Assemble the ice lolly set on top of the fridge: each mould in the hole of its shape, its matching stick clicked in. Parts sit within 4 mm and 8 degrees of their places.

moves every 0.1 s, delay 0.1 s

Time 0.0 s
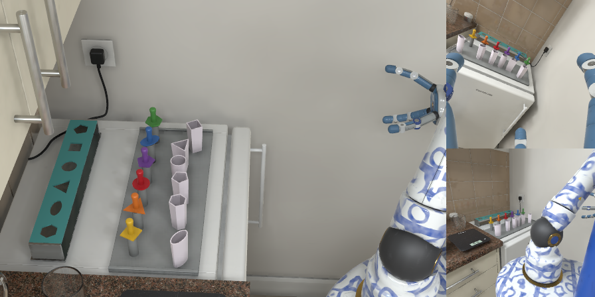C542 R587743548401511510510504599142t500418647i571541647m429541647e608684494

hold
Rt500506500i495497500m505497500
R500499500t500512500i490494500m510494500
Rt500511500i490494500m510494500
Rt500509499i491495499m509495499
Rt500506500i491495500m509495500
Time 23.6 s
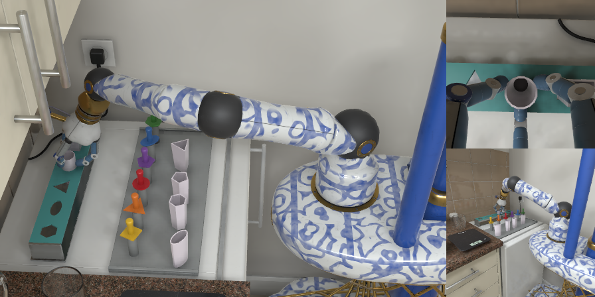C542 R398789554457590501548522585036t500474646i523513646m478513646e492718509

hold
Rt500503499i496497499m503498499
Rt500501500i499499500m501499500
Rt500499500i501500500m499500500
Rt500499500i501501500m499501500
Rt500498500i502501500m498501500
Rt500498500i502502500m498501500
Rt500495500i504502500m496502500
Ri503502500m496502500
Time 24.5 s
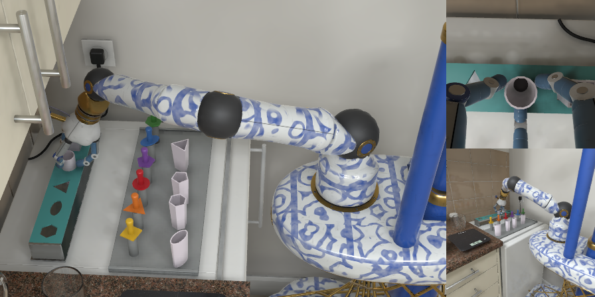C542 R398789554457590501548522585041t500472647i526514647m476514647e492718509

Rm497502500
hold
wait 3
R500499500
R500496500
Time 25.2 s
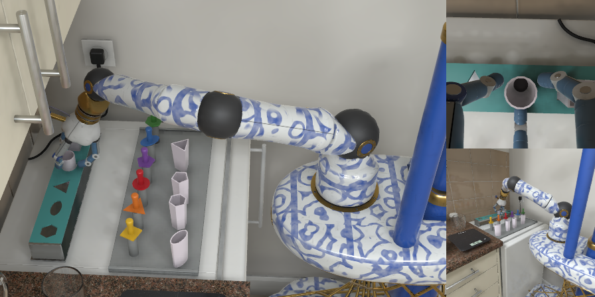C542 R398789554457590501548522585049t500468647i529516647m472516647e492718509

R500486500
R503475501
R515468502
R529466503500502500500
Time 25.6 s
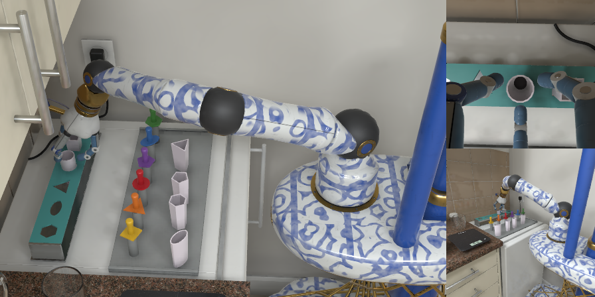C542 R398784554457590501548522585049t500468647i529516647m472516647e493716509

R542474504
R550484506500502500500
R553492507500503500500e533467488
R555496507500503500500
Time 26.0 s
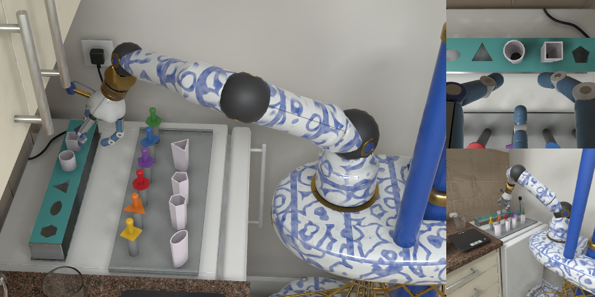C542 R414773556456590502550522584049t500467647i529516647m472516647e503703504

R555498507500503500500
R555500506
R555501506500502499500
R555503507500503499500
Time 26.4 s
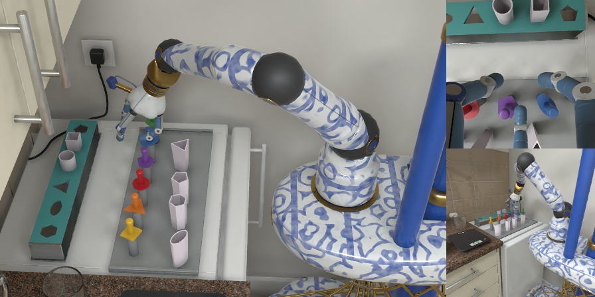C542 R439772560454589504552523582049t500467647i529516647m472516647e518690501

R555505507500503499500
R553508507500503499500
R543512505
R530515504500502499500
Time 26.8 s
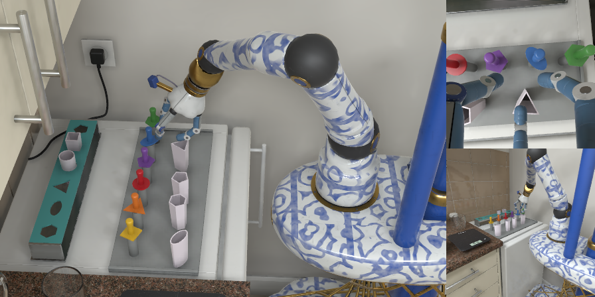C542 R462774563454589506556524580049t500467647i529516647m472516647e533681502

R516511502
hold
R501501500
hold
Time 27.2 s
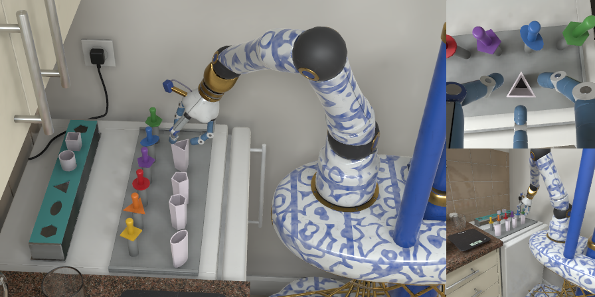C542 R467778564454589506557524579049t500467647i529516647m472516647e537678504

Rt500503500i497499500m502499500
R500502500t500503499i497498499m503498499
R500504500t500505498i494497498m506496498
R500507501t500501500i499500500m501500500
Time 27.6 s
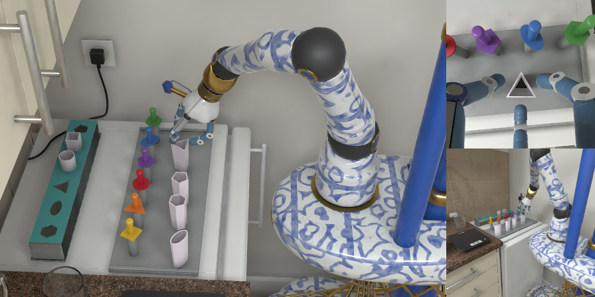C542 R467778564455589506557523579045t500470646i527515646m473515646e536679504

R500511500t500502499i497498499m503498499
R500516500t500499501i501500501m499501501
R500518500t500501500i498499500m502499500
R500516501t500502500i496498499m504498499
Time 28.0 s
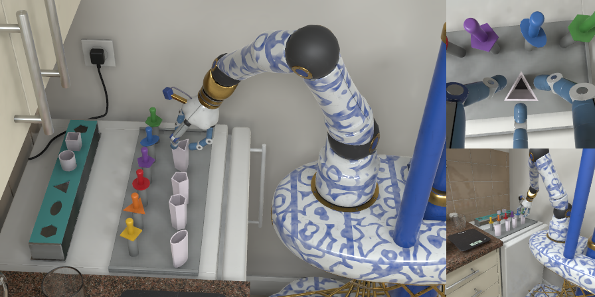C542 R467784564455589506557523579040t500472646i524514646m476514646e534679506

R500512500t500500501i501501501m499501501
R500507500t500499501m498501501
hold
hold
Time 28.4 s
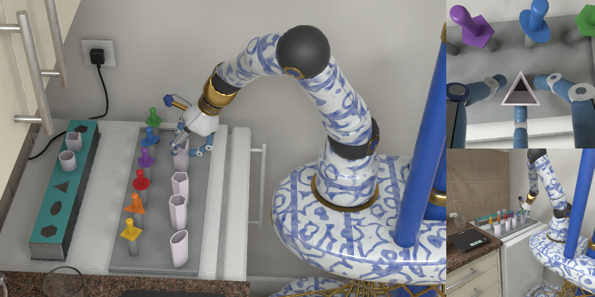C542 R467789564455589506557523579040t500472647i524514647m476514646e530680508

hold
Rt500505500i495497500m504498500
hold
Rt500505500i495497500m504498500
Rt500505500i495497500m504497500
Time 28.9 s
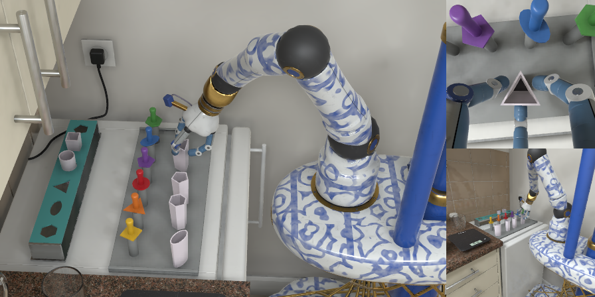C542 R467788564455589506557523579033t500476647i521512647m479513647e530680508

Rt500505500i495497500m504497500
Rt500505500i495497500m504497500
Rt500502499i498499499m502499499
Rt500505497i494496496m506497497
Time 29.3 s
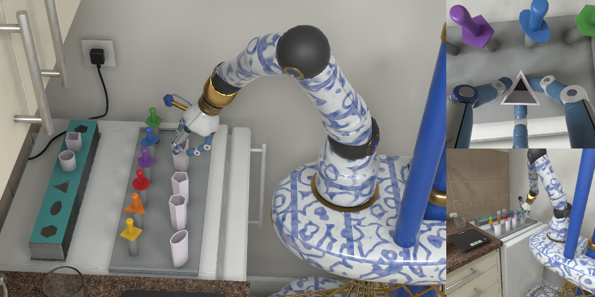C542 R467788564455589506557523579025t500480647i518510648m481511647e530680508

R500494500i493496496
R500484500
R498469499500499500500t500504499i495497498
R494455498500499499500e520499481
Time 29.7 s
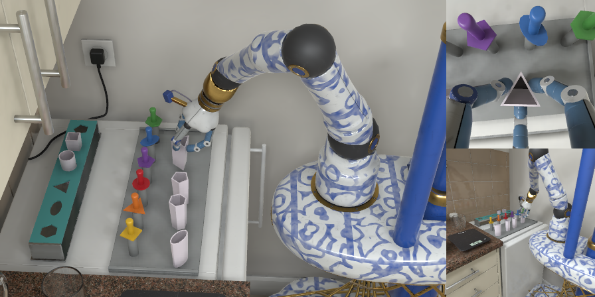C542 R467785564455589506557523579024t500481646i517510646m482511647e532679508

R488448495500499498500e513505475
R480448492500498498500e504509477
R470457488500498498500e493510485
R459469484500498498500e483511491
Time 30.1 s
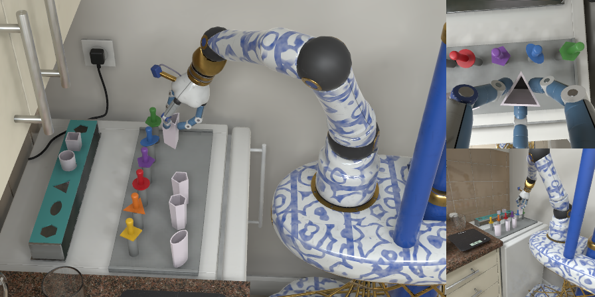C542 R461763561456590505555522580024t500480647i517510646m482511647e538680499

R451482480500498498500e474514495
R448493479
R446499479499499499500
R446502478499498499500
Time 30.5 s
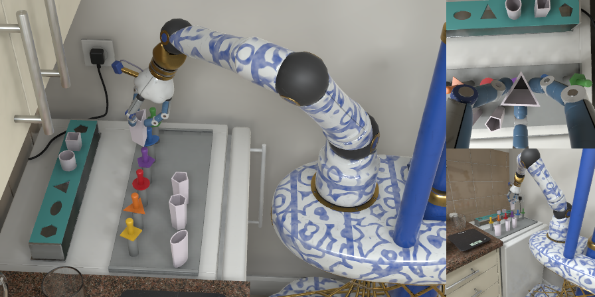C542 R441757553459591505554520582024t500480647i517510646m482511647e529686496

R446505478499498499500
R446507478499498500500
R447512479499498500500
R449518480500498500500
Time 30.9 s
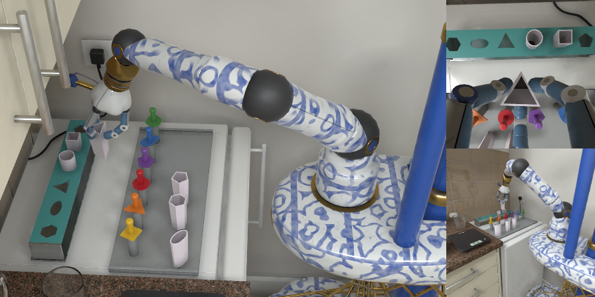C542 R419759543462592503553519583024t500480647i517510646m482511647e513697497

R458524483500498500500
R472528488499498500500
R485523494
R494511498499499501500
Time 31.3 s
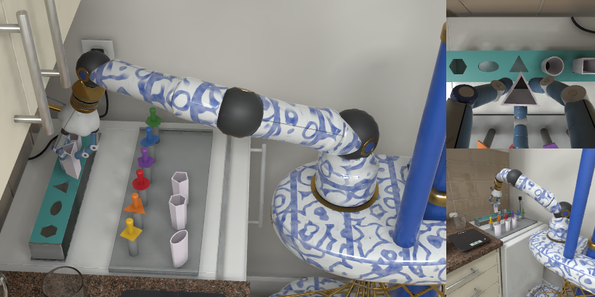C542 R404769537464593502551518584024t500480647i517510646m482511647e501709500

hold
hold
R500500500
R496502500500500501500
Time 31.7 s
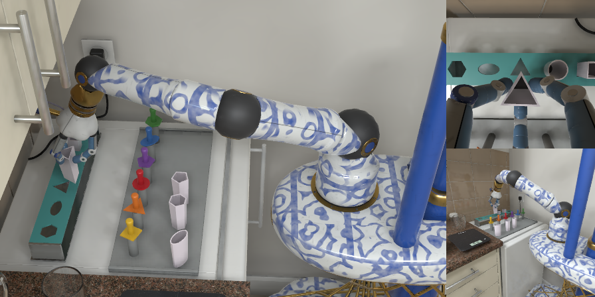C542 R403770537463593502551519584024t500480647i517510646m482511647e500710500

R488504501499499503500
R484507501499498503500
R486510501499499503500
R492512500
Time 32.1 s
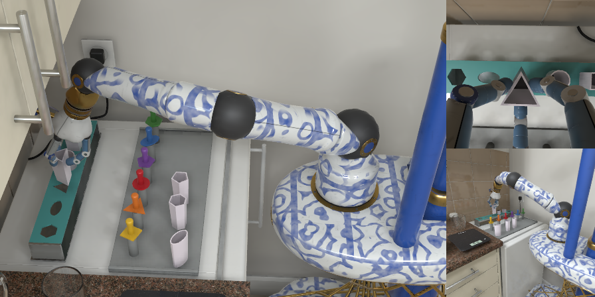C542 R398772537461592500549521585024t500480647i517510646m482511647e497712502

R497513500
R500517500
R500524500
R500526500
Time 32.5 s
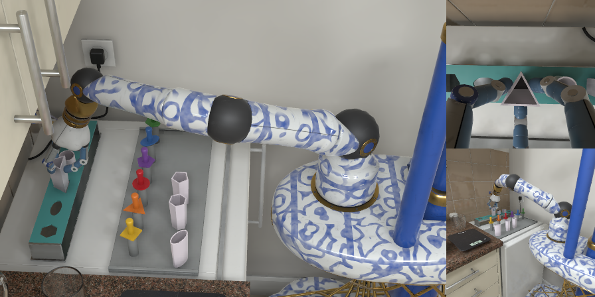C542 R397779537459591500549522585024t500480647i517510646m482511647e496715502

R500524500
R501518501
R501511500
R500505500
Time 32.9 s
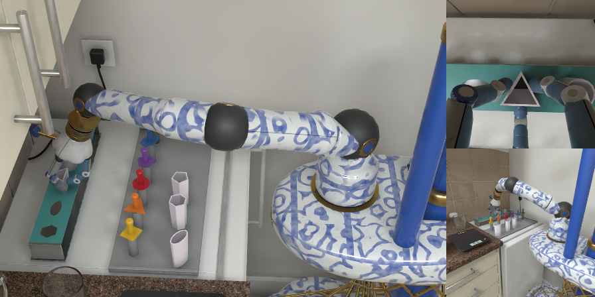C542 R397788537459591500549522585024t500480647i517510646m482511647e494719501

R500502500
hold
hold
Rt500503499i497497499m504497498
R500500500t500501500i499499500m501499500
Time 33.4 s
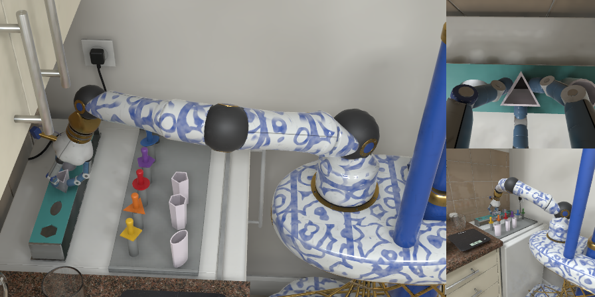C542 R397789537459591500549522585024t500480647i517510646m482510646e494719501

Rt500499500i500501500m499500500
Rt500499500i501501500m499501500
Rt500498500i502501500m498501500
Rt500497500i502501500m498501500
Rt500494500i505503500m495503500
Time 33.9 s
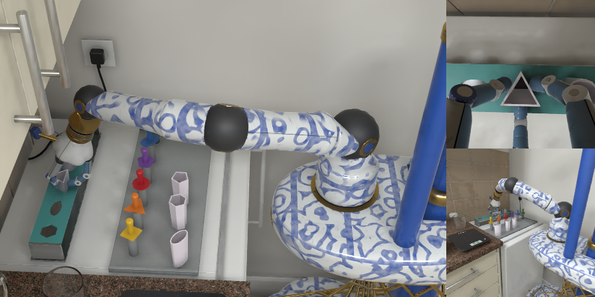C542 R397789537459591500549522585028t500478647i519511647m480511647e494719501

Rt500490500i509505500m491505500
Rm493504500
hold
hold
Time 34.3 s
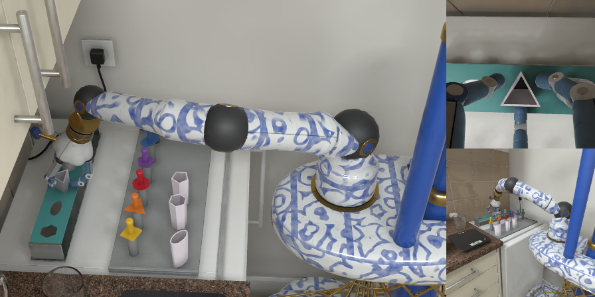C542 R397789537459591500549522585047t500468647i527515647m473516647e494719501

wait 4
R500499500
R500496500
R500485500
R503474499
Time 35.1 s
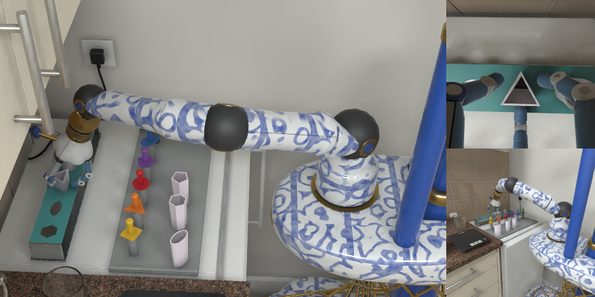C542 R397788537459591500549522585049t500468647i528516647m472516647e494719501

R516467496
R530466492500500501500
R543473487
R551484484501500501500
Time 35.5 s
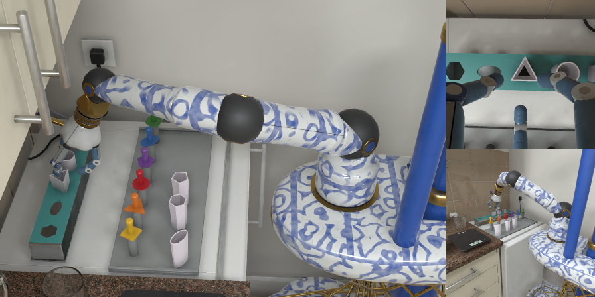C542 R403776535458591500548523585049t500468647i528516647m472516647e501711498

R555493484
R556496484
R556498484500500500500
R556500483501500500500
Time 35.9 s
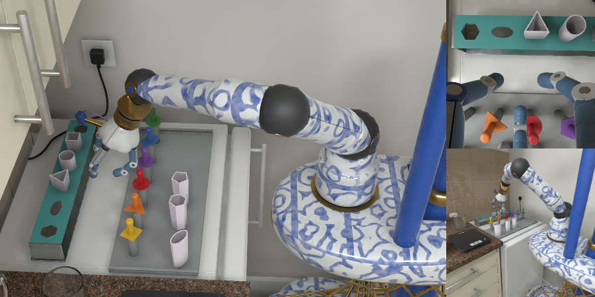C542 R428772528456590500548523585049t500468647i528516647m472516647e520698488

R556502483
R555503484501501499500
R555505485501501500500
R554508485
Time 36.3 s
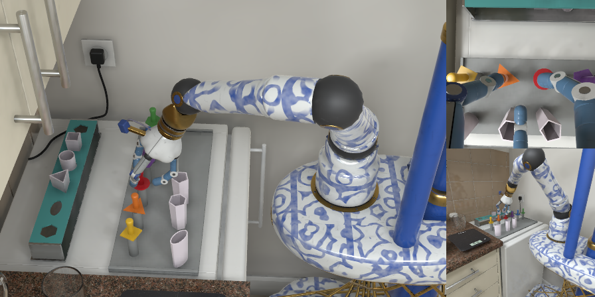C542 R448772522455589501548523585049t500468647i528516647m472516647e542689483

R544512487
R531515491501500500500
R516511496
R506504499500500499500
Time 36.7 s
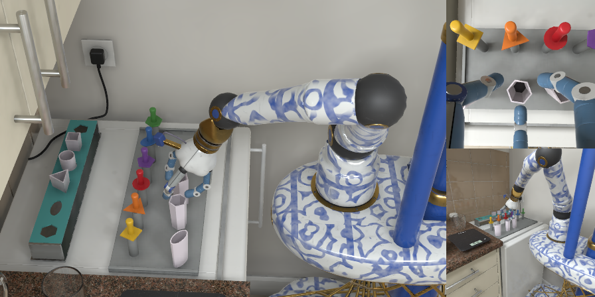C542 R467777517453588502548523585049t500468647i528516647m472516647e560687481

hold
hold
R500506499
R499513499
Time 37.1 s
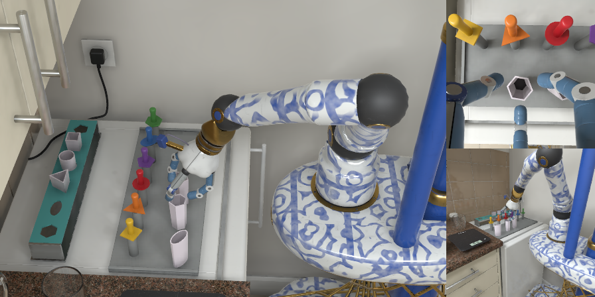C542 R467778517454589502548523585049t500468647i528516647m472516647e561687481

R499519500
R500521500
R501517500
R501512500
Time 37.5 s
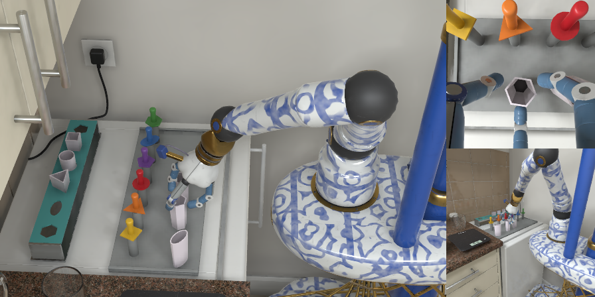C542 R467786516454589502548523585049t500468647i528516647m472516647e557686482

R500506500
R500502500
hold
hold
Rt500504500i497498500m503499500
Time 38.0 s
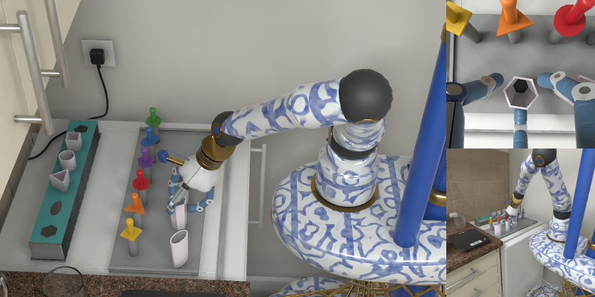C542 R467788516454589502548523585049t500468647i528516647m472516647e555686483

Rt500506500i495497500m505497500
Rt500506500i495497500
Rt500506500i495497500m505497500
Rt500506500i495497500m505497500
